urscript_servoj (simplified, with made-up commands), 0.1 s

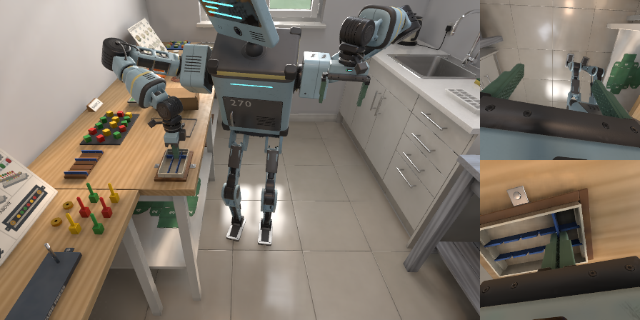R joints -27 126 42 133 -88 64 -31, 376 -266 26, 0 -2 -100, -98 -19 0, 2. L joints 30 129 27 122 -43 90 -140, 332 320 299, 0 0 -100, 0 -100 0, 110. Torso joints 394. Base. Camera 1206 154 675, -78 -15 -60, -19 98 1
right: servoj([-0.4708, 2.1962, 0.7324, 2.3202, -1.5290, 1.1244, -0.5401])
right: rq_move(249)
left: servoj([0.5242, 2.2484, 0.4634, 2.1214, -0.7463, 1.5697, -2.4386])
left: rq_move(0)
set_torso([0.394])
set_base([0.000, 0.000, 0.0000])

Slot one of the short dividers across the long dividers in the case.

right: servoj([-0.4751, 2.1968, 0.7303, 2.3196, -1.5335, 1.1205, -0.5386])
right: rq_move(246)
set_base([0.000, 0.000, 0.0003])
